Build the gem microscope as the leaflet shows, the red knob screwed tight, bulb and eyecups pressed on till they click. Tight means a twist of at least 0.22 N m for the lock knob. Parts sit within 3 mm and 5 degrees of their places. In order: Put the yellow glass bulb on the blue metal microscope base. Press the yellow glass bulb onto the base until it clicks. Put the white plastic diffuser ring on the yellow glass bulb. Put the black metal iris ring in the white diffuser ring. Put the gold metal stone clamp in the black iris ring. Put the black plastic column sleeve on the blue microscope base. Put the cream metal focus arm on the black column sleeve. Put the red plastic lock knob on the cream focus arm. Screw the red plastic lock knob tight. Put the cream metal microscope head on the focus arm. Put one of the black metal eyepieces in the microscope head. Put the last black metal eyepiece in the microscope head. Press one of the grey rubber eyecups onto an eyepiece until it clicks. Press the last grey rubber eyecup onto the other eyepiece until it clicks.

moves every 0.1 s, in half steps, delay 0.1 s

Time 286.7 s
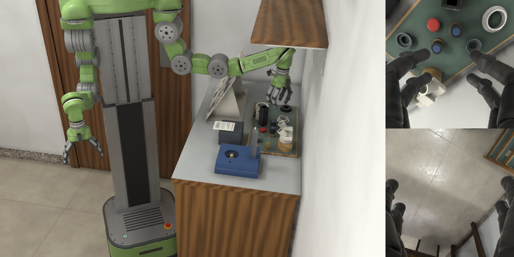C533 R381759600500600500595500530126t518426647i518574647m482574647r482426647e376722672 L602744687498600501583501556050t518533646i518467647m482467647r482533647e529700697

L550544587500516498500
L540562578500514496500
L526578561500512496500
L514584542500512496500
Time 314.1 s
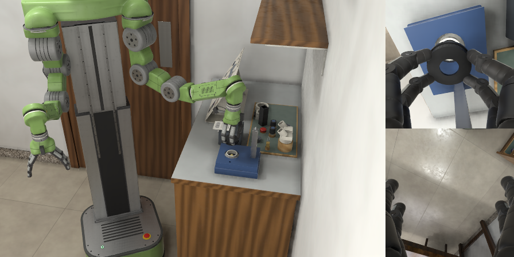C533 R350760579500600501596499530126t518426647i518574647m482574647r482426647e347723653 L539753621500600501546499589042t519528646i518470646m482472646r482527646e478712662

Li502523493m502523492r502478493
Li502523493m502523492r502478493
Li502523493m502523492r502478493
Li502523493m502523492r502478493
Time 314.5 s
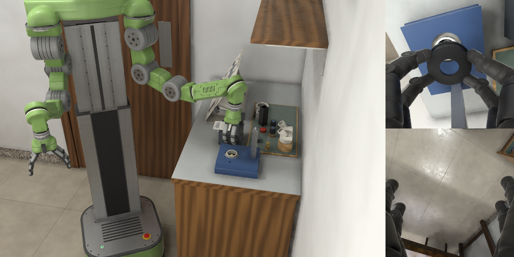C533 R352759581500600500596500530126t518426647i518574647m482574647r482426647e347723653 L541754623500600500546500589042t519528646i518470646m482472646r482527646e478712661

Li502523493m502523492r502478493
Li502523493m502523492r502478493
Li502523493m502523492r502478493
Li502523493m502523492r502478493
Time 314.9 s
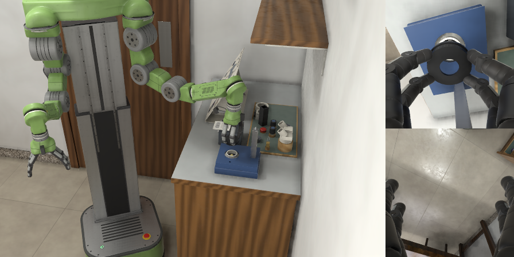C533 R351759580500600500596500530126t518426647i518574647m482574647r482426647e347723652 L540754622500600501546499589042t519528646i518470646m482472646r482527646e478712661

L498502504i502523493m502523492r502478493
L490512503i502523493m502523492r502478493
L486526503i502523493m502523492r502478493
L494544499t499484495i502523493m502523492r502478493
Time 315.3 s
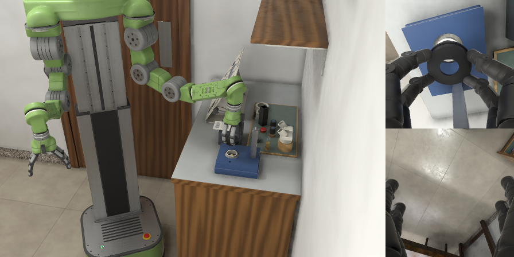C533 R351759580500600500596500530126t518426647i518574647m482574647r482426647e347723652 L540755623500600500546500589042t519528646i518470646m482472646r482527646e477713662

L502548498i502523493m502523492r502478493
L504538498498500500500i502523493m502523492r502478493
L504522500i502523493m502523492r502478493
L500508502i502523493m502523492r502478493
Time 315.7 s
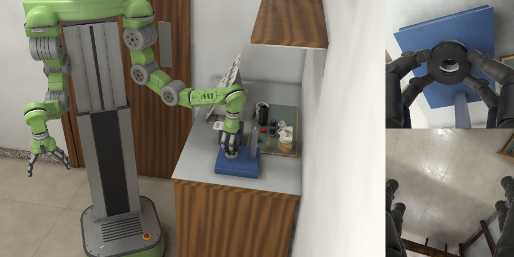C533 R351759580500600500596500530126t518426647i518574647m482574647r482426647e347723652 L540764622500600500547500589042t519528646i518470646m482472646r482527646e476718662

Li502523493m502523492r502478493
Li502523493m502523492r502478493
Li502523493m502523492r502478493
Li502523493m502523492r502478493
